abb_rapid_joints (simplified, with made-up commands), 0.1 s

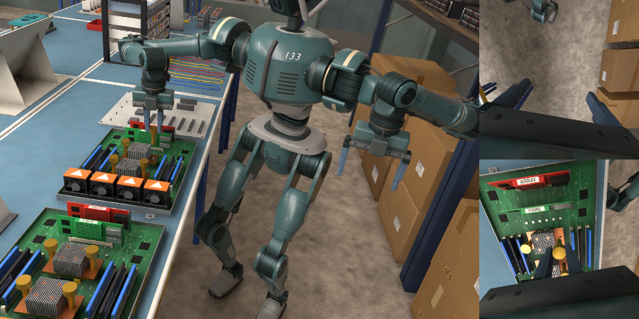R joints 74 52 -67 117 -94 103 -152, 399 -210 123, -1 1 -100, -58 82 1, 24. L joints 96 85 -75 114 -81 109 -134, 351 408 219, 0 0 -100, -26 97 0, 110. Torso joints 370. Base. Camera 1183 567 679, -74 -44 -50, -57 81 12
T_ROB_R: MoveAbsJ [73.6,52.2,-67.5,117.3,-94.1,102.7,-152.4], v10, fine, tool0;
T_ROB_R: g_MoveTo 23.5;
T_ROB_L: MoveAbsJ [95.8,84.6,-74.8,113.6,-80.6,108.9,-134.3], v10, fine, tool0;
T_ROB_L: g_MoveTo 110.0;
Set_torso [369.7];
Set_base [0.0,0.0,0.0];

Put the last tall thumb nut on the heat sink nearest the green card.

T_ROB_R: MoveAbsJ [70.9,50.7,-69.5,116.0,-97.6,99.9,-157.8], v200, fine, tool0;
T_ROB_R: g_MoveTo 0.0;
T_ROB_L: MoveAbsJ [95.7,84.6,-74.9,113.6,-80.6,108.8,-134.3], v10, fine, tool0;
